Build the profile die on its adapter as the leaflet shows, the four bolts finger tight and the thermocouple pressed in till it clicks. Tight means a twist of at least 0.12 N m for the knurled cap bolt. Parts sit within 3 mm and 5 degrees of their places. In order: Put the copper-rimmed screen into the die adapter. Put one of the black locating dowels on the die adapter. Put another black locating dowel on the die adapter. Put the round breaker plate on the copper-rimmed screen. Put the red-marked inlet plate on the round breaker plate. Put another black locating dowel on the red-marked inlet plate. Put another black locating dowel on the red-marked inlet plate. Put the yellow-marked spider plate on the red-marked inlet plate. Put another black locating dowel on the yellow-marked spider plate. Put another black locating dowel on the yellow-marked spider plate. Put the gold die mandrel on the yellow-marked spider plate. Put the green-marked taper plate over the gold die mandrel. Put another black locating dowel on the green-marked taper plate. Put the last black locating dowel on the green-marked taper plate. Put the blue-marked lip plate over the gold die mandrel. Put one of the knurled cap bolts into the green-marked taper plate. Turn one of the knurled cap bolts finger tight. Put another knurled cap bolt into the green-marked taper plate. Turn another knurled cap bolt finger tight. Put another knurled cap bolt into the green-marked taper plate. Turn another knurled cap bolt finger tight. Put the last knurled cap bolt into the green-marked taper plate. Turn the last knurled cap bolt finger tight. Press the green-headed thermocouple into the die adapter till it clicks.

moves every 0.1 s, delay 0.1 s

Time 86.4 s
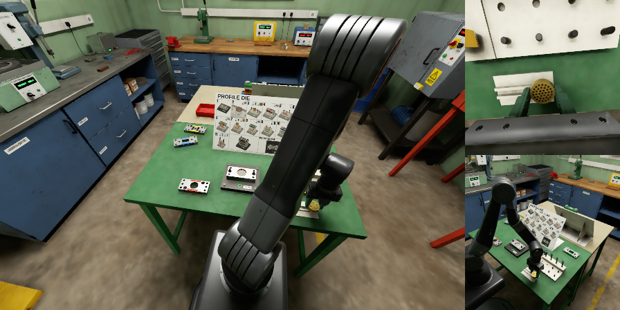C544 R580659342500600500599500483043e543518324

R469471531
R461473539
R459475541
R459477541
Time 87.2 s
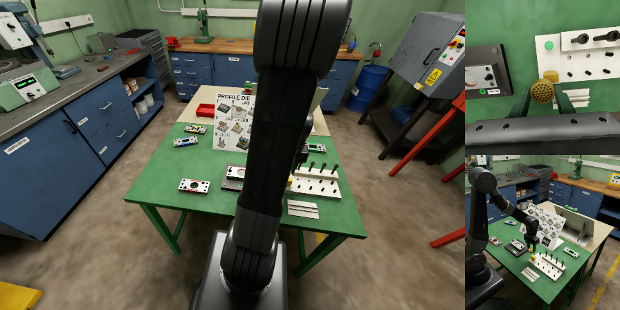C544 R552637372501600500599499483043e518510318

R454476532
R449479518
R444485502
R446503493
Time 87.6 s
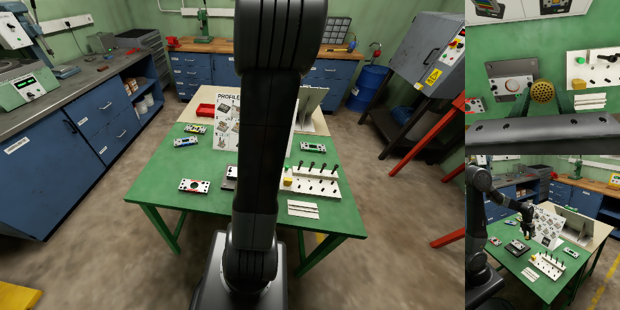C544 R531627385501600500599499483043e511509316

R453525490
R468544493
R482551496
R493543497
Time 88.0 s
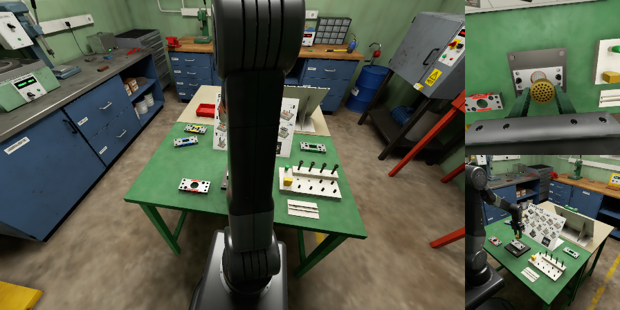C544 R512636382501600500599499483043e504510319

R498529498
R500514498
hold
hold
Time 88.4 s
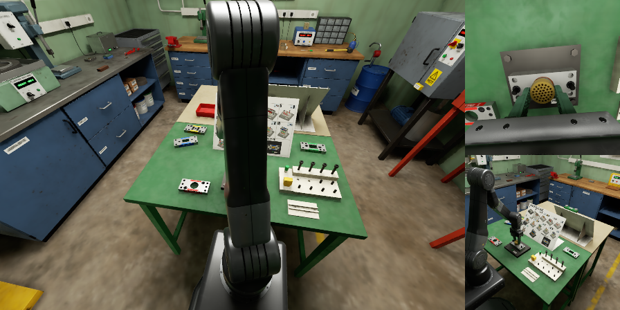C544 R509650381500600500599500483043e502515330

hold
hold
hold
R501499499
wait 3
R501503499
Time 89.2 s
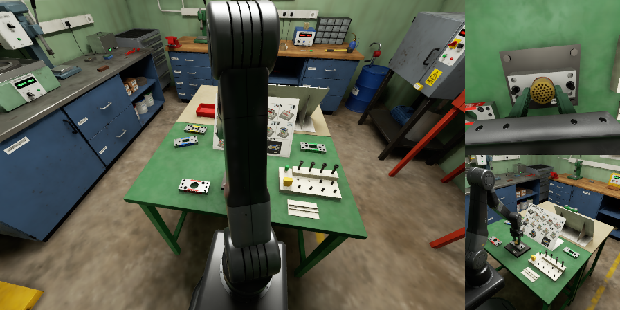C544 R510650381500600500599500483043e502514330

R501507499
R500509500
R500507499
R500504499
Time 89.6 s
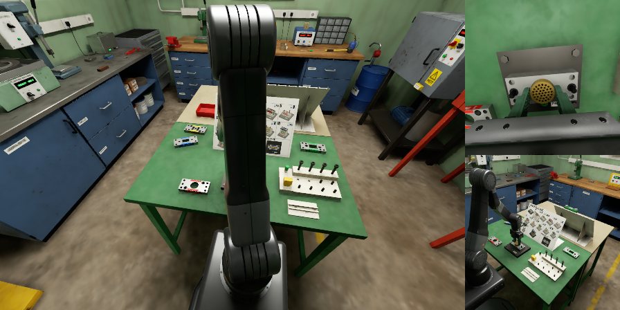C544 R510653381500600500599500483043e501516333

hold
hold
R500500499500500500514
R500500499500500500511
hold
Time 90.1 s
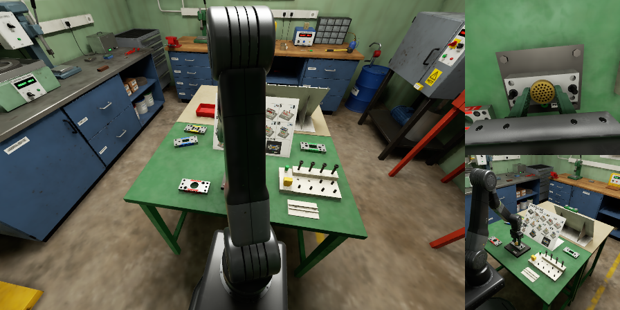C544 R510654381500600500599500483043e501516334

hold
hold
hold
hold
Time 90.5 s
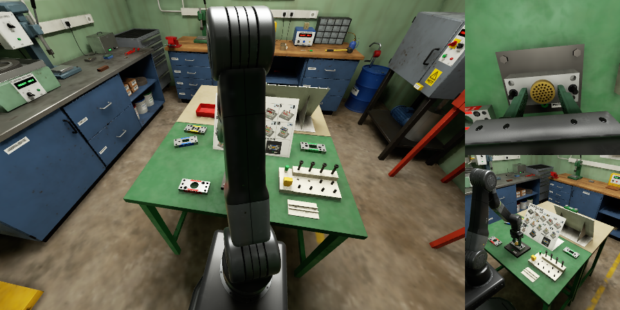C544 R510654381500600500599500483054e501516334

hold
R500489499500501500522
R496477498500504500500
R483465496500514500500
R470460493500525500500
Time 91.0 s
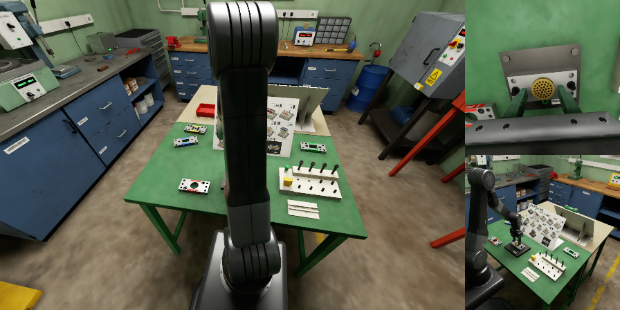C544 R509649381500600500598500481064e502514329

R459471490500533500500
R453487489500538500500
R451500490500541500500
R450507489500541501500
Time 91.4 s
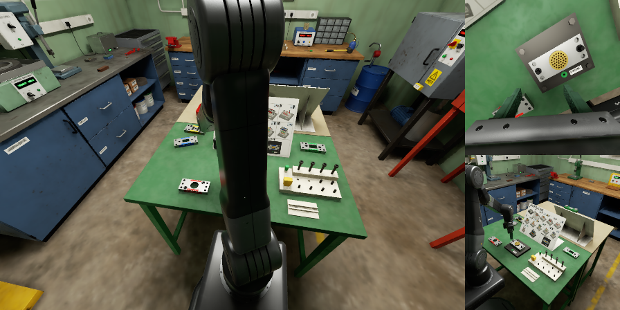C544 R492637378501600500579499438076e498510316

R450512489500541501500
R450516489500541501500
R451518489501540501500
R455519490501538501500
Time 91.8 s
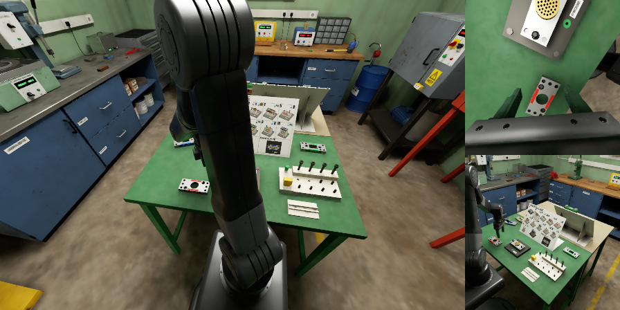C544 R470642373501600500527500404076e489512317

R468519492500528501500
R481517495500516501500
R492511498500507501500
hold
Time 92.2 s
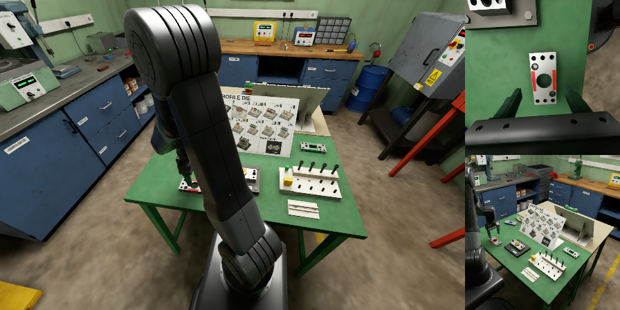C544 R456649370501600500485500401076e478516321

hold
hold
R501509499
R502518498
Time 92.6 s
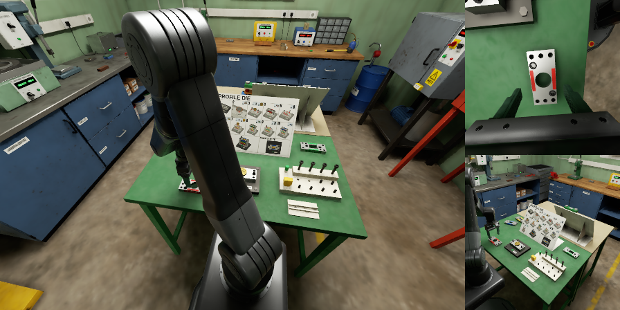C544 R455651370500600500483500401076e477516322

R503525497500499500500
R503527497
R502524498
R501517499
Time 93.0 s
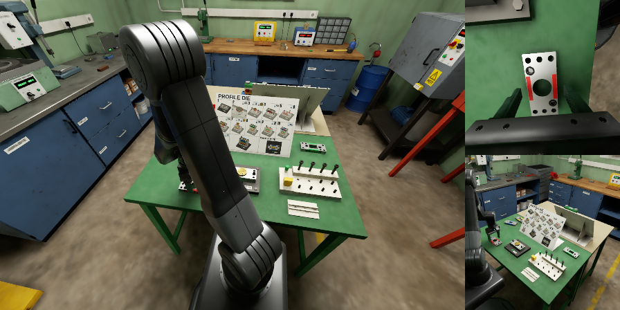C544 R456661369500600500484500401076e472521328

R501508499
hold
hold
R501500500
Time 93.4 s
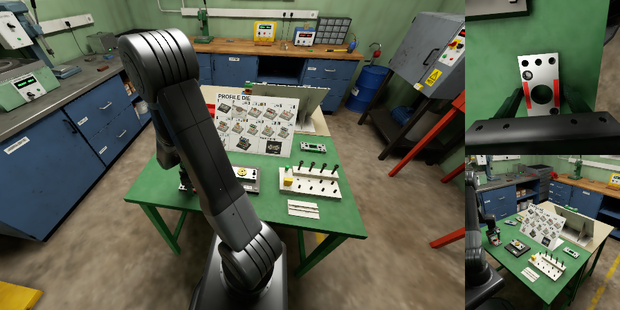C544 R456665369500600500484500401076e469523331

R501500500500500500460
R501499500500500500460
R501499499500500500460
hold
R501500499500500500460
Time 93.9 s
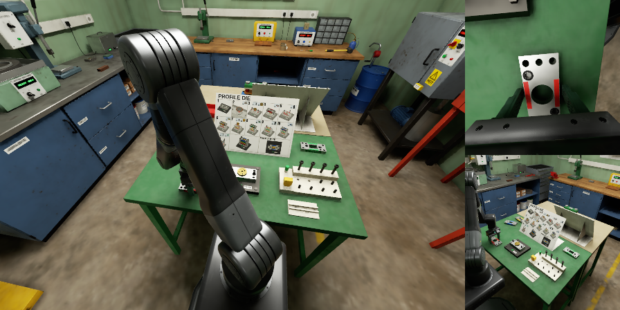C544 R456665369500600500484500401070e469523331

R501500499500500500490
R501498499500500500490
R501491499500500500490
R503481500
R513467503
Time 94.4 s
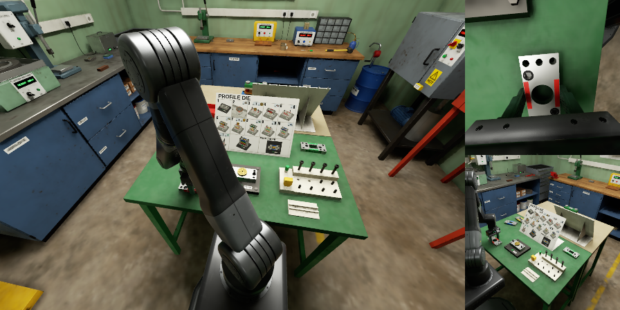C544 R456664369501600500484500401058e470523330

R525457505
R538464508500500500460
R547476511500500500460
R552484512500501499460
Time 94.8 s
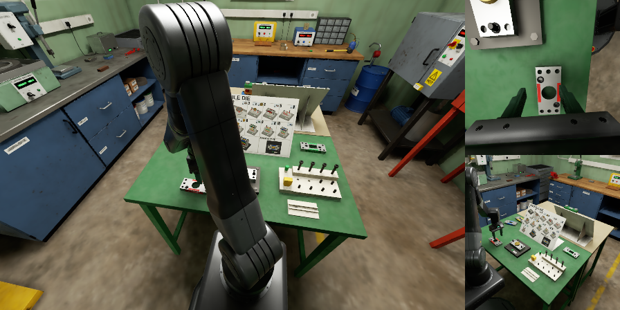C544 R469648372500600500485500401053e483514322

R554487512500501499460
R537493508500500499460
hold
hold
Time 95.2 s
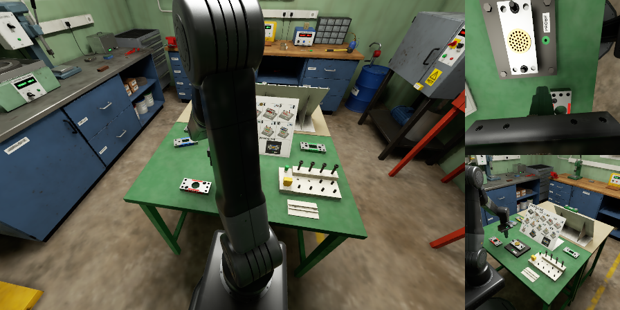C544 R486644376500600500484500401000e494512320

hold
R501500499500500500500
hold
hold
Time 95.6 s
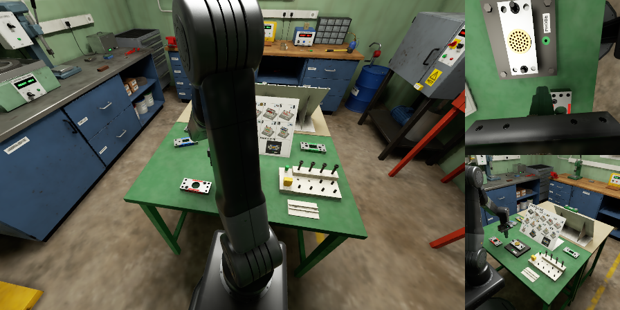C544 R486644376500600500484500401000e494512321

R499500499500500500540
R492501497500500500540
R483502495500501500540
R469504492500501500540
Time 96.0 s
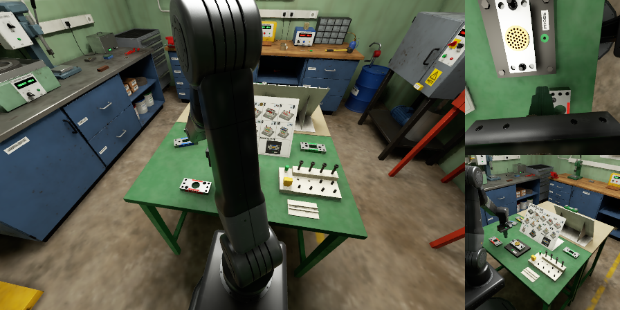C544 R484644375501600500484500401010e493512321

R456505489501501501540
R450506488501502501536
R452507488
R466509491
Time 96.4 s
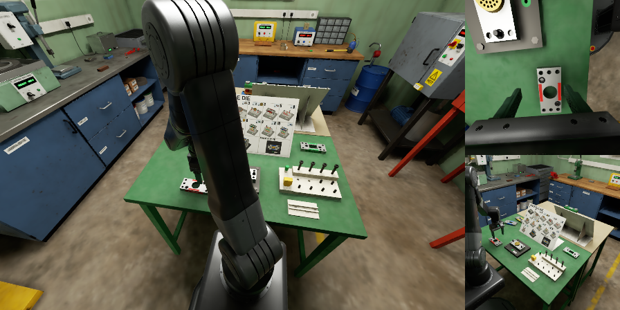C544 R465647371500600501481501402076e485513320

R483510495500501501500
R494507498
hold
hold
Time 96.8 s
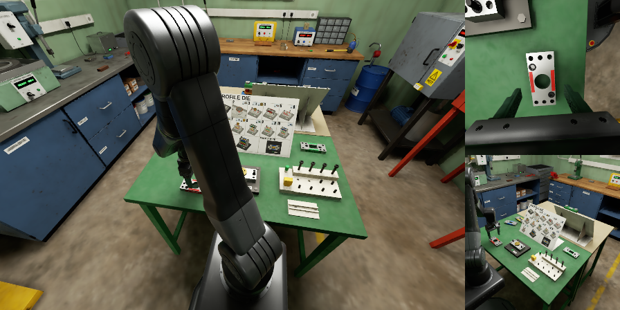C544 R457651369500600501480501402076e479515321

R501499500
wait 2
R501509500
R501519500
R501525500499500500500
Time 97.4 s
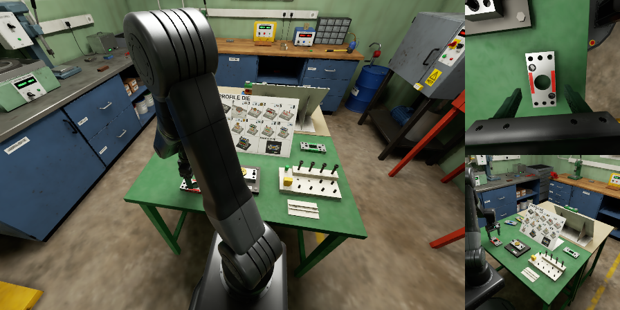C544 R457653369500600501480501402076e478516322

R501527499
R501523499
R501517499
R501509499
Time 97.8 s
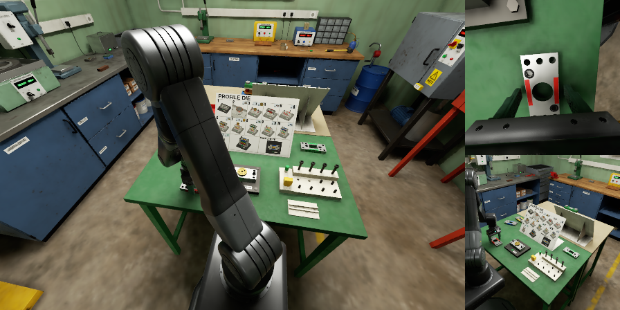C544 R457664369500600500480500402076e471522330

R501502499
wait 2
R501499499500500500460
R501499499500500500460
R501500500500500500460
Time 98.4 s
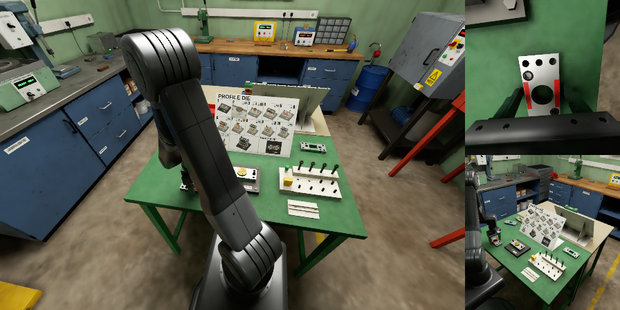C544 R457665369500600500480500402076e470523331

R501500500500500500460
R501500500500500500490
R501500500500500500490
R501498500500500500490
R501489500
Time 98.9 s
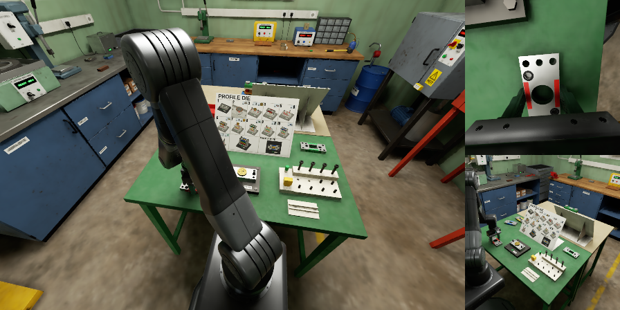C544 R458665369500600500480500402058e470523331

R505476500
R519462503
R535454507
R550460511501499500500
